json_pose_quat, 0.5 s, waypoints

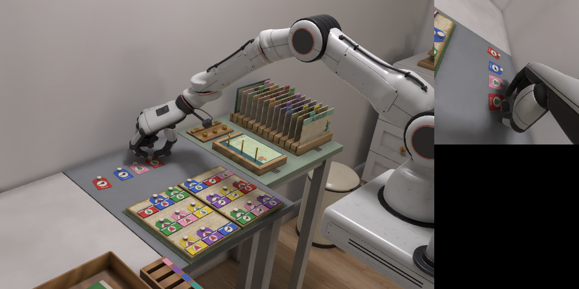R 826 153 13, 19 1 -98, 45 89 10, 4, tips 25 48 154, 25 86 157, 8 61 105, -14 57 94, -31 56 84. Base. Camera -253 1001 825, 60 -64 -48, -69 -72 9
{"arm": {"position": [0.826, 0.153, 0.013], "rotation": [0.093, 0.234, 0.967, 0.027], "gripper": 0.004, "thumb": [0.025, 0.048, 0.154], "index": [0.025, 0.086, 0.157], "middle": [0.008, 0.061, 0.105], "ring": [-0.014, 0.057, 0.094], "little": [-0.031, 0.056, 0.084]}, "base": [0.000, 0.000, 0.000]}

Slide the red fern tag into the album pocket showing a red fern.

{"arm": {"position": [0.828, 0.154, 0.004], "rotation": [0.099, 0.234, 0.967, 0.030], "index": [0.025, 0.085, 0.157], "middle": [0.008, 0.062, 0.106], "ring": [-0.014, 0.056, 0.093], "little": [-0.030, 0.056, 0.084]}}
